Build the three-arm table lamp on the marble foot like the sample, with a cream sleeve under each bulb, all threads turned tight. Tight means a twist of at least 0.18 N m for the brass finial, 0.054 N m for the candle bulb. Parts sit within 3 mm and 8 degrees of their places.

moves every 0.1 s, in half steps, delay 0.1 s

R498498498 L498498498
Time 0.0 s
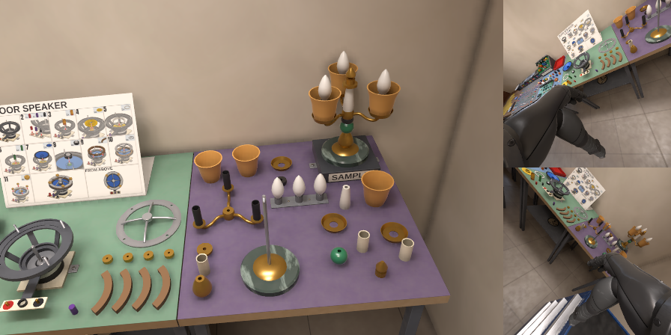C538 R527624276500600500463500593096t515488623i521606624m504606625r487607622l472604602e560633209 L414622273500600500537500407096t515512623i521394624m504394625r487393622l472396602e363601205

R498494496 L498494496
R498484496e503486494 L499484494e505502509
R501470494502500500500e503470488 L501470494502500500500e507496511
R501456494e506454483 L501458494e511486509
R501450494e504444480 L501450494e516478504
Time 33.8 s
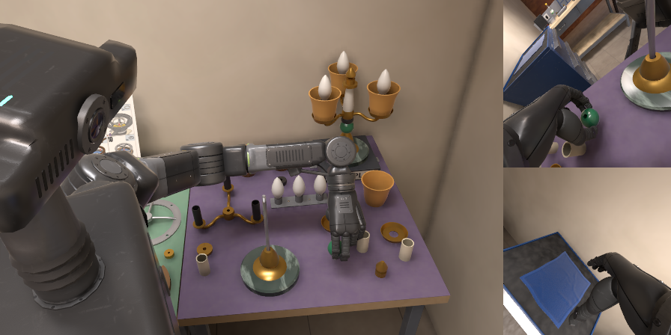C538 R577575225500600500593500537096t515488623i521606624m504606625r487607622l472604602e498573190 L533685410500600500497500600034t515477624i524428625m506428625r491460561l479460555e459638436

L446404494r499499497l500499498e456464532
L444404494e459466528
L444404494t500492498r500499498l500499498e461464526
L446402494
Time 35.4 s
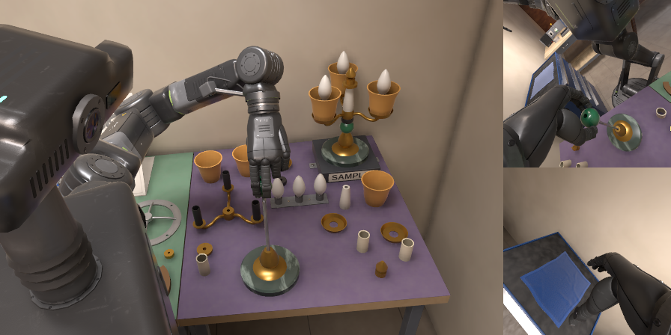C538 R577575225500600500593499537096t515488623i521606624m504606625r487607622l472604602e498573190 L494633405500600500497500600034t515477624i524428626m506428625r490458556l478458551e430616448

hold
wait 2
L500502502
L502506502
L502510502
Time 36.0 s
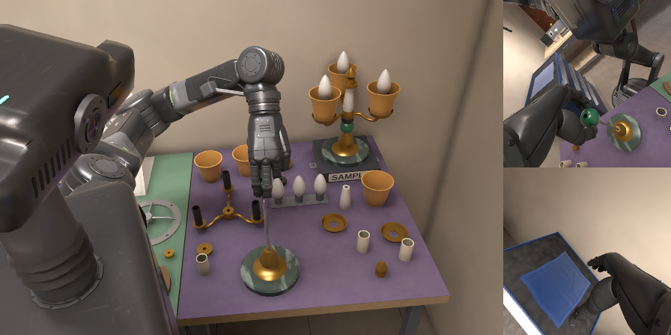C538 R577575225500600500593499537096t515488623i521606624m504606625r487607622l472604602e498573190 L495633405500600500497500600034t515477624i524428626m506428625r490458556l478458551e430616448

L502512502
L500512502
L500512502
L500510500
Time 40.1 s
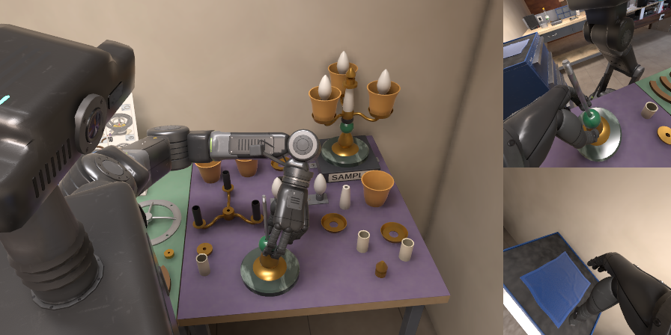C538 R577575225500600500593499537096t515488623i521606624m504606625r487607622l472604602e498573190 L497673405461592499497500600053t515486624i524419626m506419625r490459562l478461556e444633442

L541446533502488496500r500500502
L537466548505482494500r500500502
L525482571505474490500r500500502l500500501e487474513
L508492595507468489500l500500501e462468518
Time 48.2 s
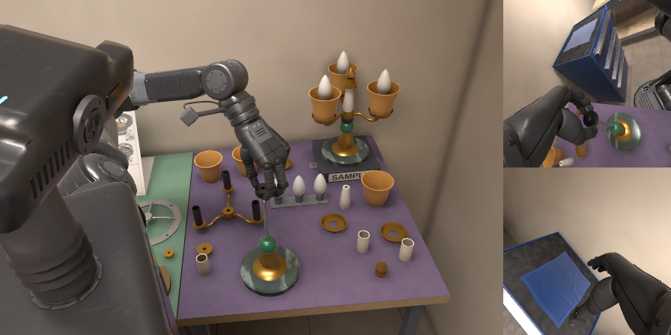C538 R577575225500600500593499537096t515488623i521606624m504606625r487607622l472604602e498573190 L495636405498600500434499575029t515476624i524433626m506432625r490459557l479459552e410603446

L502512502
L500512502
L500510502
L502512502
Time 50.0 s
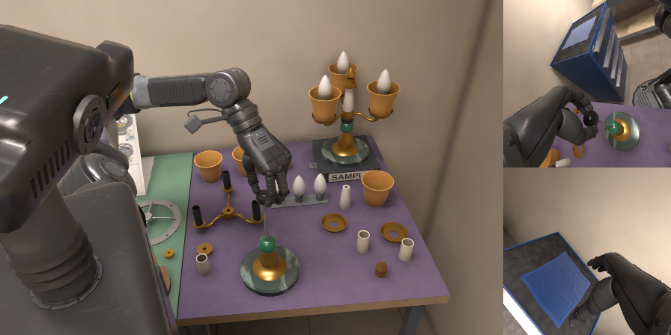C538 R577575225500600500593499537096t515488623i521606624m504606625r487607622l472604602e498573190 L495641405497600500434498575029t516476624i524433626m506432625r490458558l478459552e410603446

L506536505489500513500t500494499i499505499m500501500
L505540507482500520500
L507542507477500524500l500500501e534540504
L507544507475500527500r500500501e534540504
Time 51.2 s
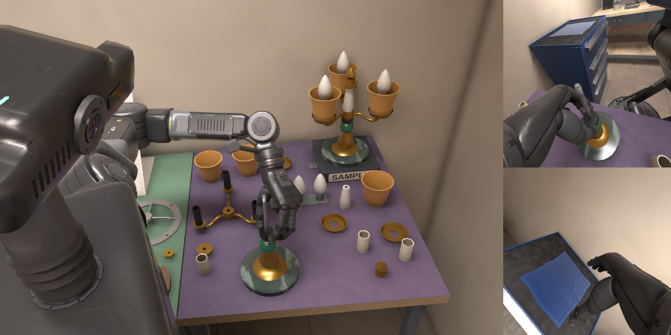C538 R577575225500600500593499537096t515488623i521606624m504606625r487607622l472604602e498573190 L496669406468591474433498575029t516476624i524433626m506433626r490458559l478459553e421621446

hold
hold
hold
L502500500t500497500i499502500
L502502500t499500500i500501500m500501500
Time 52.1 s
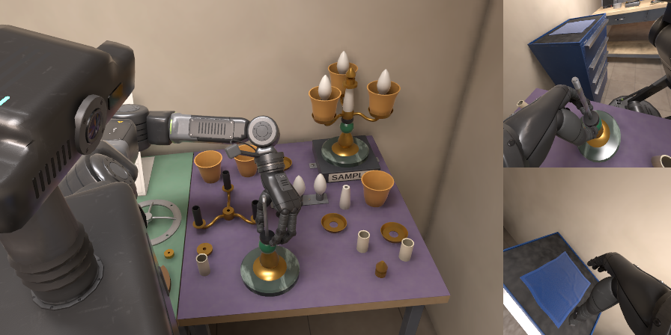C538 R577575225500600500593499537096t515488623i521606624m504606625r487607622l472604602e498573190 L496670406469591474433498575033t515478625i524431626m506431626r490458559l478459553e421621446

L504486504t500508500i500490499m500491500r500500502l500500502
L509470509m500491500r500500503
L517454514t500504500r500499503
L519450514r500500502l501502503
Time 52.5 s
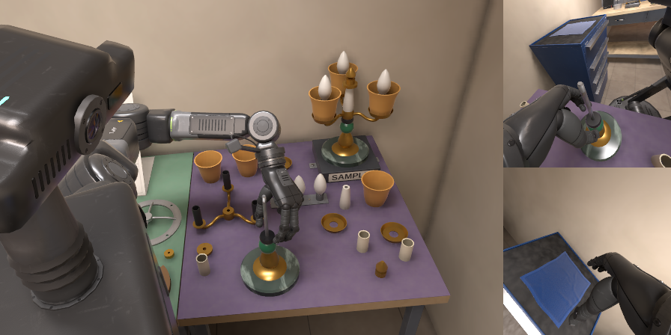C538 R577575225500600500593499537096t515488623i521606624m504606625r487607622l472604602e498573190 L497665407469591474433498575049t515486625i524421625m506421626r490458561l478459555e422621446

L515458512r500500502l501502503
L511470509r500500502l501501503
L505482507i500501500r500500502
Ll500500502
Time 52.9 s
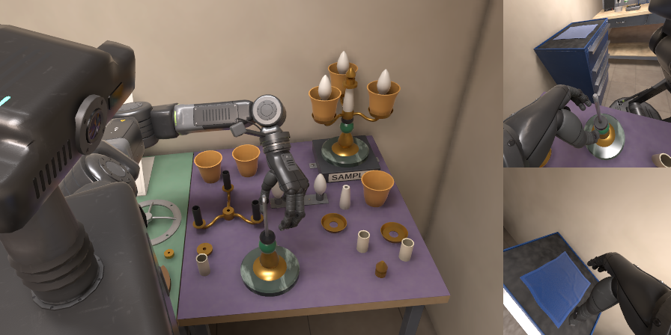C538 R577575225500600500593500537096t515488623i521606624m504606625r487607622l472604602e498573190 L500658409469591474434498575050t515486625i524421625m506421626r490458564l479461558e425621446

Lr500501501
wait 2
Li500498500m500501499
Lt500506501i498492502m499511495
Lt500516501i495483501m499526480r500501501
Lt500522499i493478498m500532462
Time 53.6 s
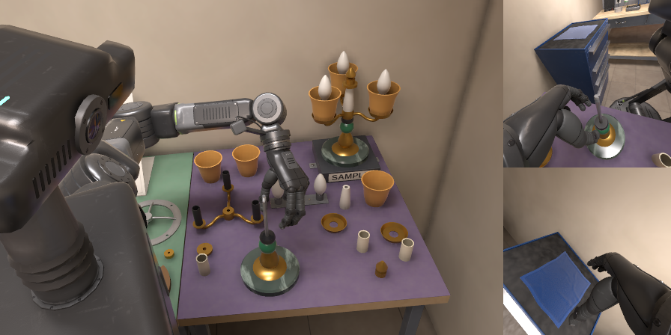C538 R577575225500600500593499537096t515488623i521606624m504606625r487607622l472604602e498573190 L500658409469591474433498575053t515489625i523415627m505428622r490459565l478461560e425621446

Lt500520498i494482497m501522458
Li496490497m501509472
Li498497499m501501489
Lm500500496
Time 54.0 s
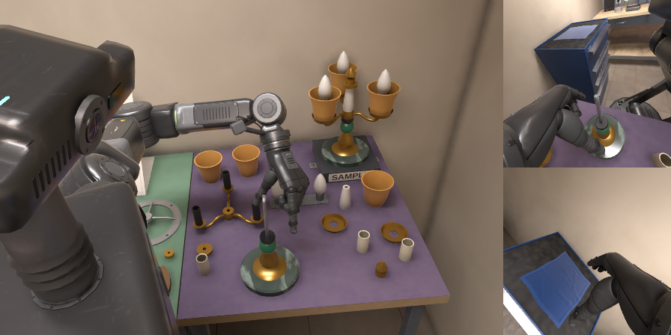C538 R577575225500600500593499537096t515488623i521606624m504606625r487607622l472604602e498573190 L500658409469591474433498575070t515512623i516396624m506456577r490459566l478461560e425621446

hold
hold
L495500524500502500500t500493502i500503501
L489500549500504500500t500487502i500508502
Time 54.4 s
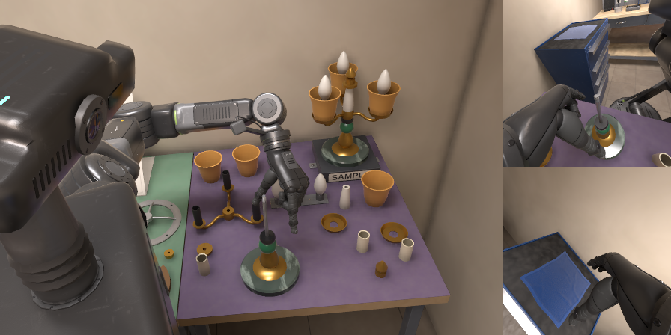C538 R577575225500600500593499537096t515488623i521606624m504606625r487607622l472604602e498573190 L500658409469591474434498575072t515512623i515394624m506456575r490459566l478461560e425620447

L481498580500506498500t500485501i500511501
L475500602500506498500t500489500i500512501
L466506611500508498500t500492500i500511500
L458514612500508498500t500490500i500511500
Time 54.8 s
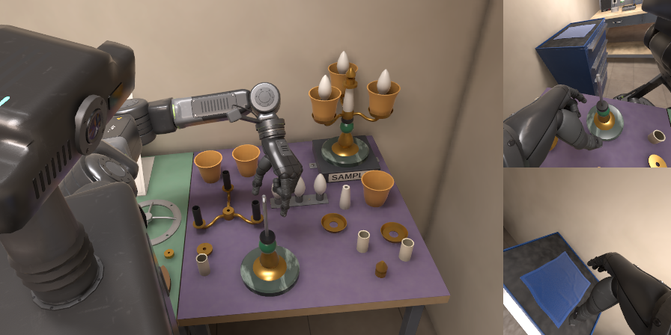C538 R577575225500600500593499537096t515488623i521606624m504606625r487607622l472604602e498573190 L496659426469592475436499577049t515496625i515408626m506456575r490459566l478461560e422618447

L447530599500508498500t500495500i500510500
L439546584502510498500i500504500
L428562567502510500500t500498500i500504500
L424572552502508500500
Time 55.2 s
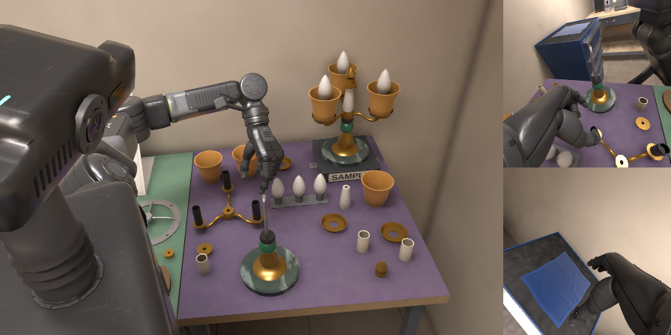C538 R577575226500600500593499537096t515488623i521606624m504606625r487607622l472604602e498573190 L485666445469592477441500581037t515489625i515419626m506456575r490459566l478461560e418617446

L425578538500508498500t500497500
L434576531502508498500t500501500i500501500
L458566520t500496499i500506499m500500498r500500499l501500499
L481550510t500499500i499500500m500500499r500501500l501500500
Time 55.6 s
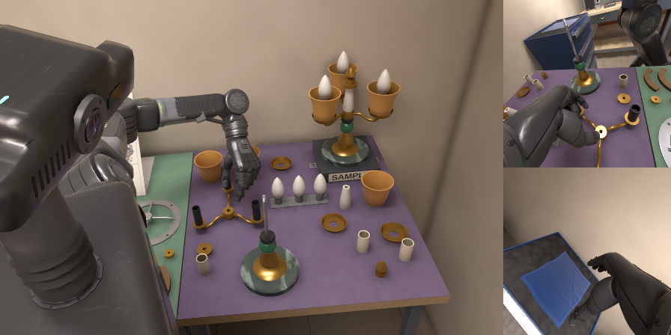C538 R577575226500600500593499537096t515488623i521606624m504606625r487607622l472604602e498573190 L470681453469593479445500584034t515488625i515421626m506456575r490459566l478461560e414617446

L496528504t500499500e506506501
Li500497500m500500501r500500501
L502498500500500500500
hold
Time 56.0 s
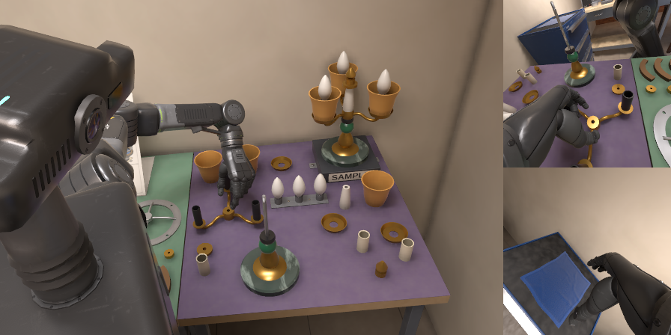C538 R577575226500600500593499537096t515488623i521606624m504606625r487607622l472604602e498573191 L469686454468593480446500584032t515486625i515421625m506456574r490460566l479461560e415617446

hold
hold
L502516498
L502532498
L502546496
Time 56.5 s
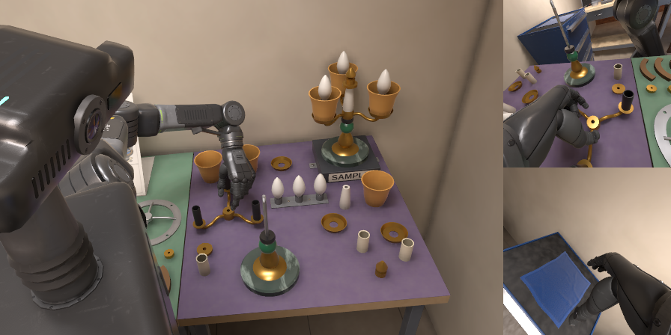C538 R577575225500600500593499537096t515488623i521606624m504606625r487607622l472604602e498573191 L469689453468593480446500584033t515486625i515421625m506456574r490460566l479461560e415619445

L502546498
L500538500
L500524502
hold
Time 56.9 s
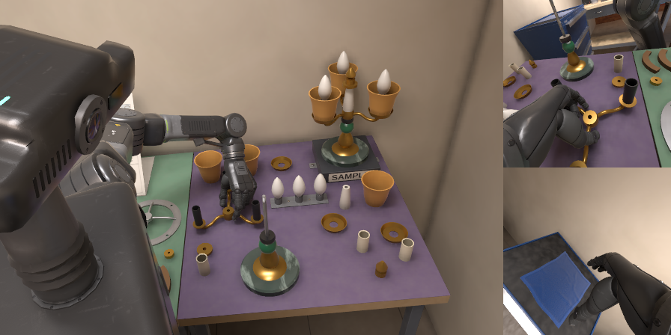C538 R577575226500600500593499537096t515488623i521606624m504606625r487607622l472604602e498573191 L469697453468593479446500584033t515486625i515421625m506456574r490460566l479461560e418624445

hold
L502498500
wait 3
Lt500497500i500503500
Lt500491500i500508500
Lt500488500i500512500
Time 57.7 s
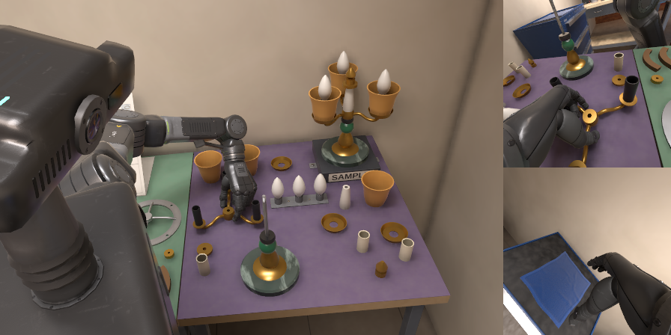C538 R577575226500600500593499537096t515488623i521606624m504606625r487607622l472604602e498573191 L469697453468593480446500584030t515485625i515423625m506456574r490460566l479461560e418624445

Lt500488500i500512500
Lt500499500i500501500
Lt500495498i501506498m500500498r500500498l500499498
Lt501489496i502512496m500500497r500500497l500500497
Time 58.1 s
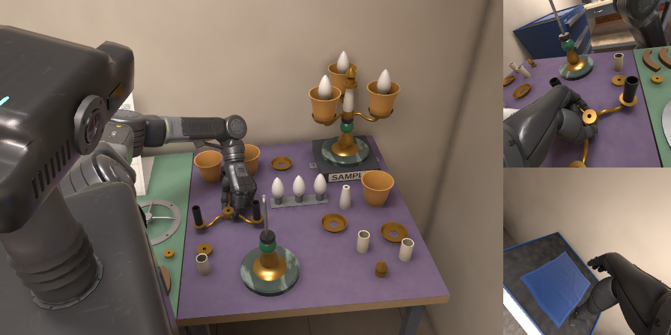C538 R577575225500600500593499537096t515488623i521606624m504606625r487607622l472604602e498573191 L469697453468593480446500584018t516476625i515430626m506456574r490460566l479461560e418624445

Lt500493498i501508498m500500497r500500497l501500497
Lt500491498i501510498m500500497r500500497l501500497
Lm500500497r500500497
L500494500m500500497r500500497l500500498
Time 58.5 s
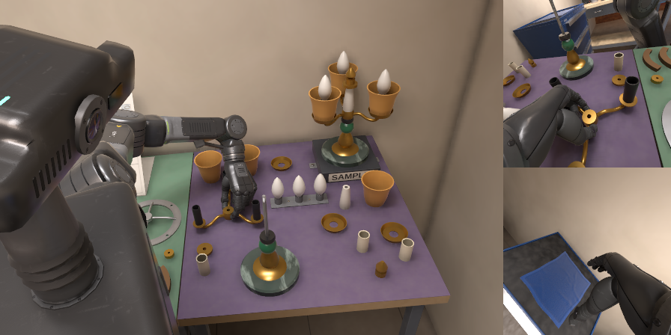C538 R577575226500600500593499537096t515488623i521606624m504606625r487607622l472604602e498573191 L469697453468593480446500584015t516474624i516432625m506456570r490460562l479461556e418624445

L502476498m500500497r500500497l500500498
L504452496
L512426483t501488497i501512497m500500497r500499497l500499498
L520408466t502485496i502514496m500500497
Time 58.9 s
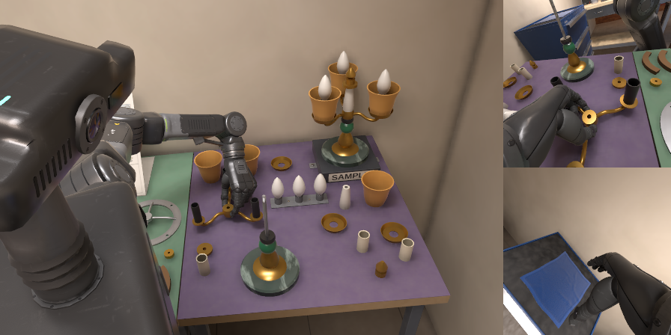C538 R577575226500600500593500537096t515488623i521606624m504606625r487607622l472604602e498573191 L469692453468593480446500584015t515474624i516432625m506456567r490460559l479461554e415619445

L527400451500498500500t502483496i502516496m500500497l500499498
L532400441t502481495i502519495m500499498r500499499l500499499
L535402437t503479494i503521493l500499499
L537400436t503478493i503522492r500499499l500499499
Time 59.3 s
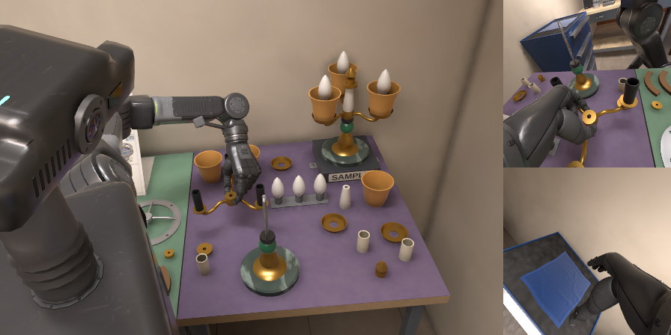C538 R577575226500600500593500537096t515488623i521606624m504606625r487607622l472604602e498573191 L475673443469593480445499584015t515474624i515433625m506455563r490459557l478459551e411610446

L537402438498498500500r499499499
L537404440r499499499
L537402438
L537404438
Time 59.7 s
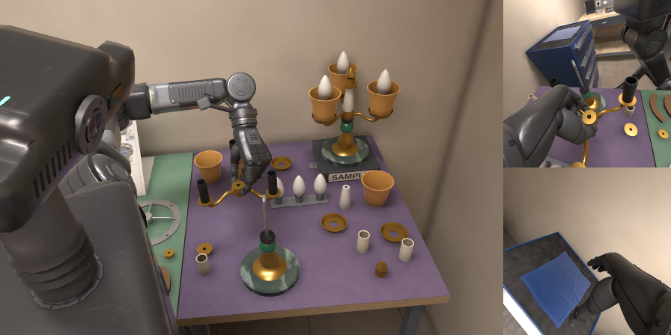C538 R577575226500600500593500537096t515488623i521606624m504606625r487607622l472604602e498573191 L482653430469593480444500583015t516474624i515433625m506455563r490458556l478458551e412608447

L537402438498498500500e534514506
L537408436e546516507
L542430426
L545460422
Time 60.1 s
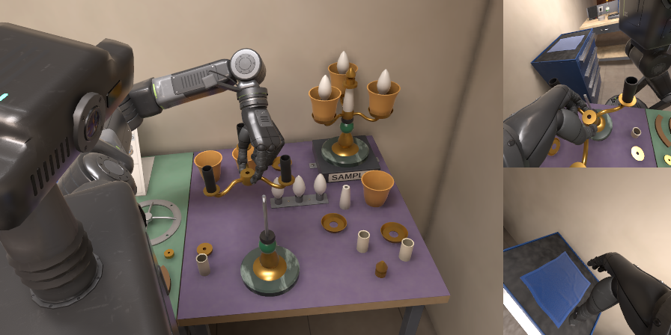C538 R577575225500600500593499537096t515488623i521606624m504606625r487607622l472604602e498573190 L489635417469593479444500583015t516474624i515433625m506455563r490458556l478458551e421612448

L535492439
L522512464500498500500
L510516485
hold
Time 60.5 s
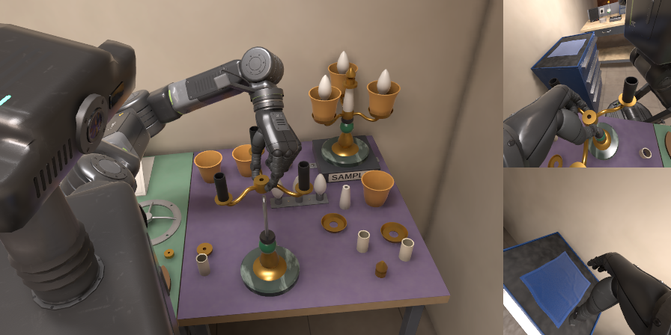C538 R577575225500600500593500537096t515488623i521606624m504606625r487607622l472604602e498573190 L495634406469593479443500583015t516474624i515433625m506455563r490458556l478458551e428616448

hold
hold
L500498502
L500500502498500502500
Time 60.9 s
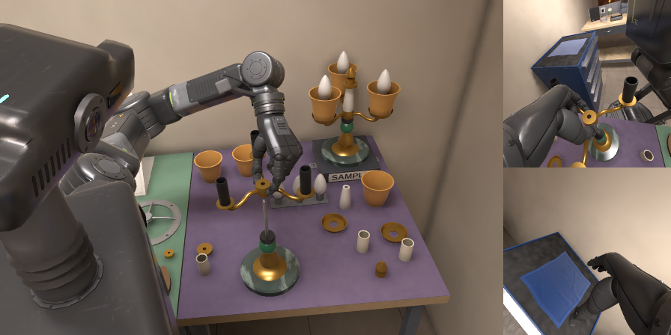C538 R577575225500600500593500537096t515488623i521606624m504606625r487607622l472604602e498573190 L495634406469593479443500582015t516474624i515433625m506455563r490458556l478458551e428616448

L502504500496502504500
L502510500496504504500
L502510500498504502500
L502510502
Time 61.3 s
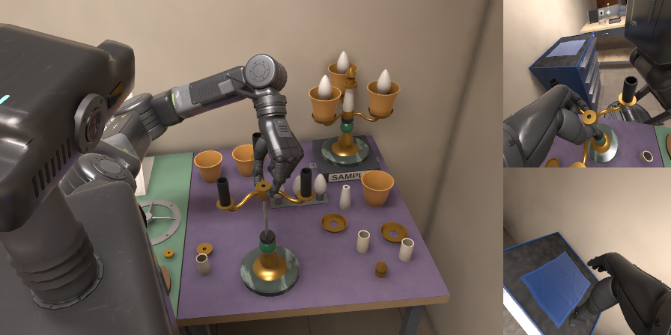C538 R577575225500600500593500537096t515488623i521606624m504606625r487607622l472604602e498573190 L496636405467592477445501583015t516474624i515433625m506455563r490458556l478458551e429618447

L500510502
L500510500
L500510500
hold
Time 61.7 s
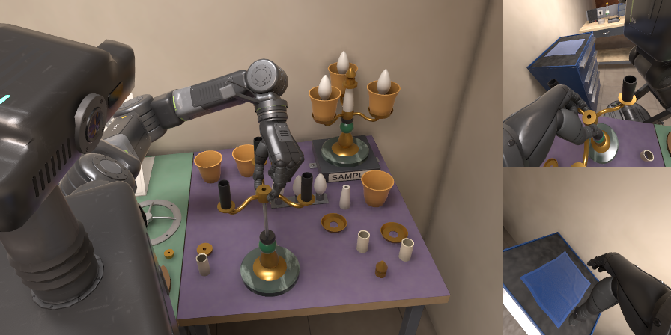C538 R577575225500600500593499537096t515488623i521606624m504606625r487607622l472604602e498573190 L496639405467592478445501584015t516474624i515433625m506455563r490458556l478458551e428618447

Lt501478493r500499500
hold
L500498502
hold
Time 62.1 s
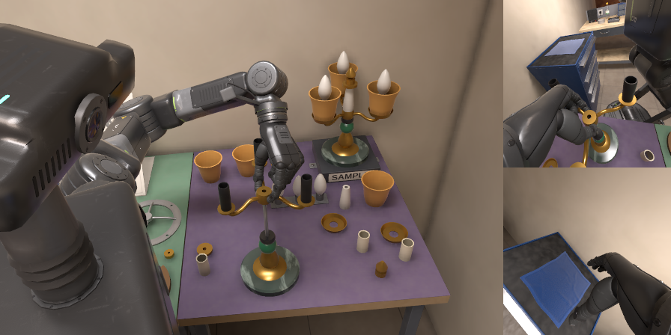C538 R577575225500600500593500537096t515488623i521606624m504606625r487607622l472604602e498573190 L496639405467592478445501584015t516474624i515433625m506455563r490457556l478458551e428618447

L502504502
L502522500
L502542500
L500560502
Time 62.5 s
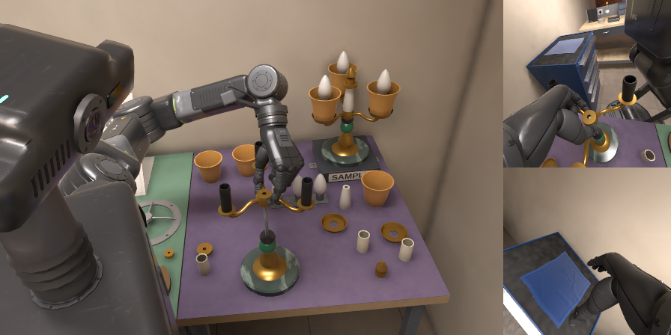C538 R577575225500600500593499537096t515488623i521606624m504606625r487607622l472604602e498573190 L495643405467592478445501584015t516474624i515433625m506455563r490457556l478458551e427619447

L502570502
L502576502
L502574500
L500558502
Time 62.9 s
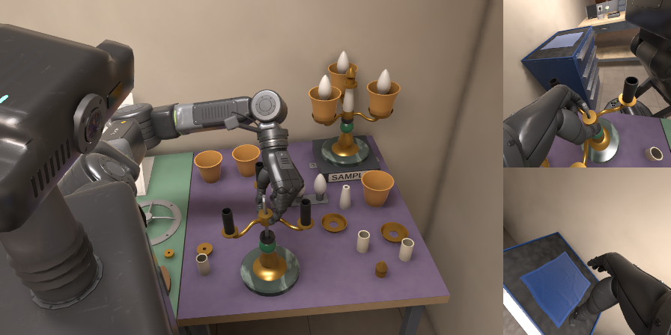C538 R577575225500600500593499537096t515488623i521606624m504606625r487607622l472604602e498573190 L495658405467592477445501584015t516474624i515433625m506455563r490457556l478458551e425623446

L502542502
L502526502
L502514500500500500500
hold
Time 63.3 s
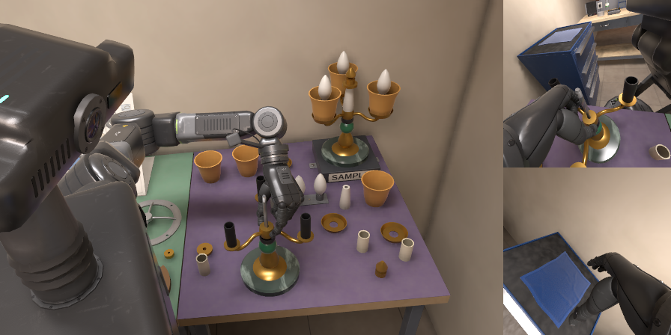C538 R577575225500600500593499537096t515488623i521606624m504606625r487607622l472604602e498573190 L495665405467592477445501584015t516474624i515433625m506455563r490457556l478458551e425625445

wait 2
L500500502t500486496i502513496
L500502502t500498500i500502500
Lt500501500i500499500
Lt500502500i500499500
Lt500502500i500498500
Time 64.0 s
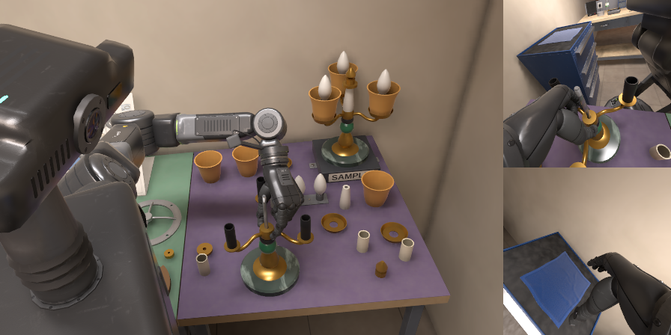C538 R577575225500600500593499537096t515488623i521606624m504606625r487607622l472604602e498573190 L495666405467592477445501584018t516476624i515431625m506455563r490457556l478458551e425625445

Lt500502500i500498500
Lt499507500i500492500m500501503r500502502l500501502
L502496500t499509500i500491500m500501507r500503504l500501503
L502476500m500502507r500502506l501502506
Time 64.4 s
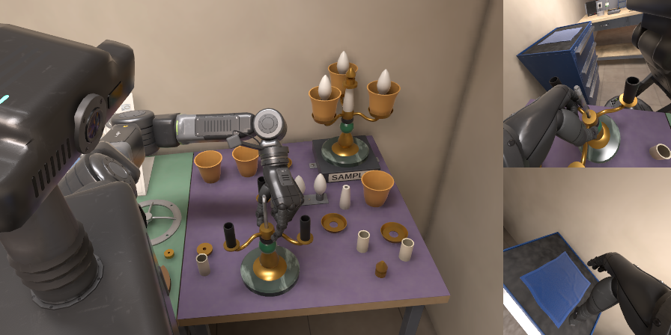C538 R577575225500600500593499537096t515488623i521606624m504606625r487607622l472604602e498573190 L496666405467592477445501584027t515482624i515424625m506456566r490459558l478459552e425625445

L506452505m500500506l501501504
L515430512t500501500m500500504l500500503
L528422521500496500500m500499503r500500502l500500502
L541432535500486500500m500500502r500500502e532488505
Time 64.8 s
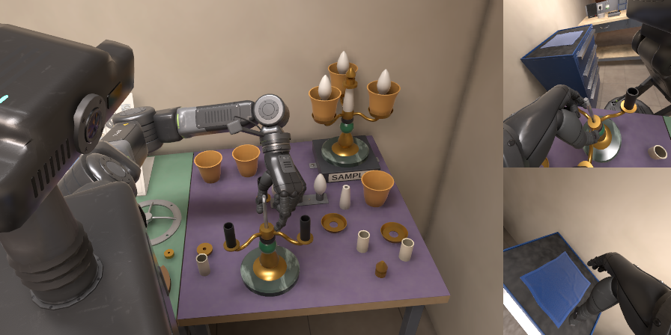C538 R577575225500600500593499537096t515488623i521606624m504606625r487607622l472604602e498573190 L498654407467592477444501583032t515486624i515421625m506456573r490460563l478460557e428623446

L547452547500474502500r500500502l501500502e524486505
L549476552500464500500r500500502
L545494551500462500500r500500502
L543508551500460500500l500501501
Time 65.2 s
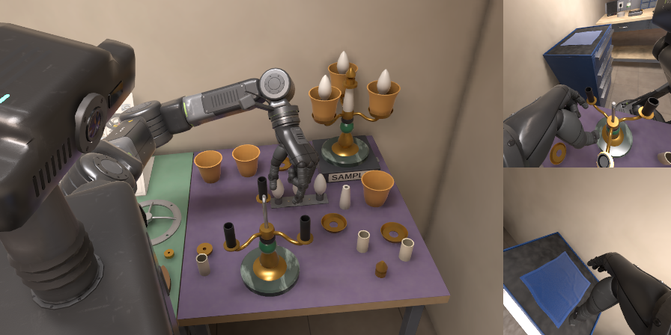C538 R577575225500600500593500537096t515488623i521606624m504606625r487607622l472604602e498573190 L508647416472592471428501569032t515486624i515421625m506457574r490460565l479460559e431621447

L543516549502460500500
L539522544502460500500
L539526544502460498500
L539528544502460498500
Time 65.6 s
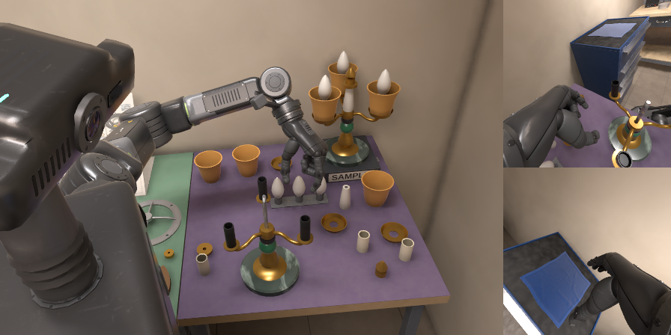C538 R577575225500600500593499537096t515488623i521606624m504606625r487607622l472604602e498573190 L517651426481592465411500546032t515486624i515421625m506457574r490460566l478461560e431622446

L539528544502460500500
L540526542500460500500
L539526544500460500500
L537528544502460500500
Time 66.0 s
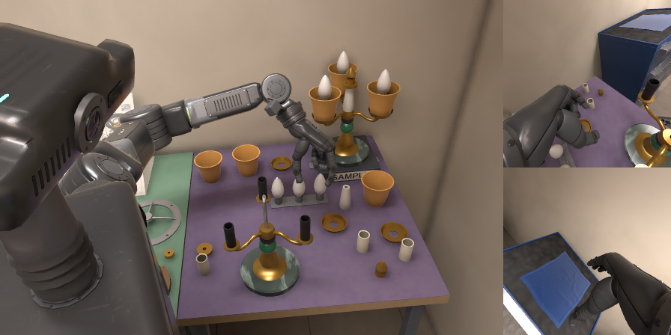C538 R577575225500600500593499537096t515488623i521606624m504606625r487607622l472604602e498573190 L525657434492592461402500520032t515486624i515421625m506457574r490460566l478461560e431623446

L538528542502460500500
L538526542502460498500
L540526542502460498500
L540528542502460500500
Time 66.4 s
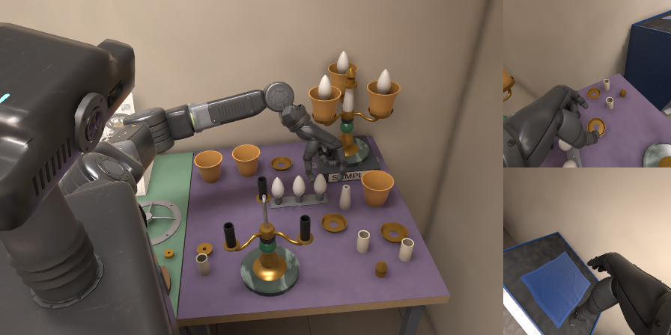C538 R577575225500600500593500537096t515488623i521606624m504606625r487607622l472604602e498573190 L533663443503592461400500492032t515486624i515421625m506457574r490460566l478461560e432625445

L540528542502458500500
L540526542502458500500
L540528542502460498500
L538532542502462498500
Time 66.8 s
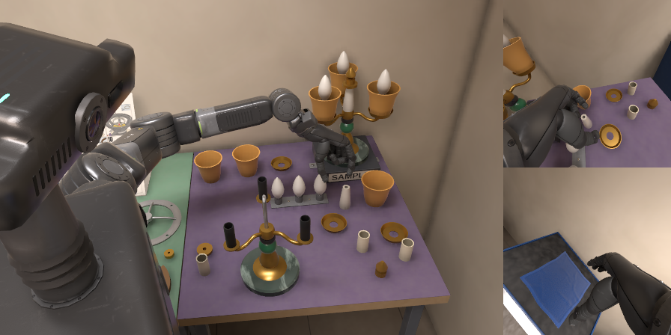C538 R577575225500600500593500537096t515488623i521606624m504606625r487607622l472604602e498573190 L542669451513592464406499465032t515486624i515421625m506457574r490460566l478461560e437628444

L534536538502464500500e525510495
L523538527502476500500
L513536513502486500500
L504524504
